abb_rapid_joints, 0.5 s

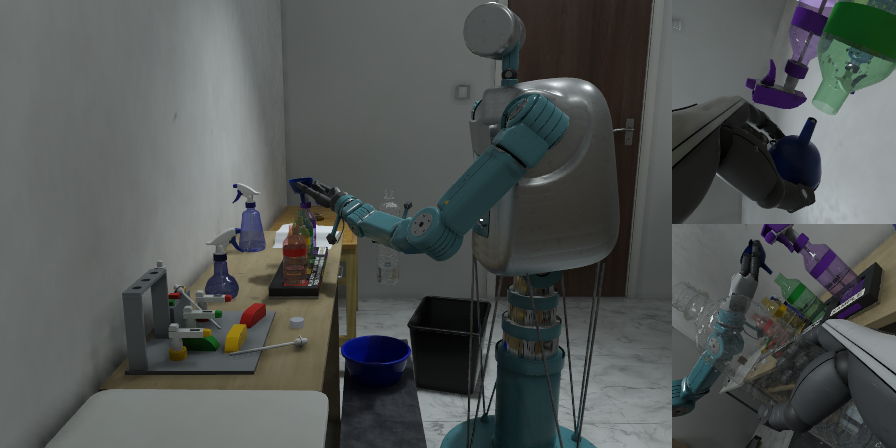R joints 0 19 16 80 114 -89 -9, 356 -231 823, -28 96 7, 96 28 -3, 39, tips 15 16 123, 21 75 125, 4 66 128. L joints 48 3 -65 75 -116 -24 42, 597 -126 995, 88 -10 46, 12 99 0, 40, tips 15 -8 125, 16 -82 125, 6 -45 62. Torso joints 268. Base. Camera 401 1464 1225, 7 -98 -21, -100 -7 -2
T_ROB_R: MoveAbsJ [0.2,19.3,16.5,80.2,114.1,-88.7,-8.9], vmax, fine, tool0;
T_ROB_R: g_MoveTo 39.4;
T_ROB_R: Set_thumb [14.5,16.2,123.1];
T_ROB_R: Set_index [20.6,74.9,124.6];
T_ROB_R: Set_middle [3.9,66.2,128.3];
T_ROB_L: MoveAbsJ [47.6,3.0,-64.9,75.0,-116.0,-24.0,41.6], vmax, fine, tool0;
T_ROB_L: g_MoveTo 40.1;
T_ROB_L: Set_thumb [15.1,-8.4,124.5];
T_ROB_L: Set_index [15.5,-82.3,125.4];
T_ROB_L: Set_middle [6.2,-44.7,62.3];
Set_torso [268.4];
Set_base [0.0,0.0,0.0];

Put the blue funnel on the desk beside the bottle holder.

T_ROB_R: MoveAbsJ [0.1,19.4,16.5,80.4,114.0,-88.6,-8.8], vmax, fine, tool0;
T_ROB_R: g_MoveTo 24.7;
T_ROB_R: Set_thumb [15.9,40.2,119.1];
T_ROB_R: Set_index [20.4,66.3,123.6];
T_ROB_R: Set_middle [4.7,47.4,121.3];
T_ROB_L: MoveAbsJ [47.2,4.0,-65.1,76.0,-115.7,-25.9,43.6], vmax, fine, tool0;
T_ROB_L: g_MoveTo 24.8;
T_ROB_L: Set_thumb [16.1,-18.8,123.5];
T_ROB_L: Set_index [16.1,-72.1,124.6];
T_ROB_L: Set_middle [6.2,-44.8,62.2];
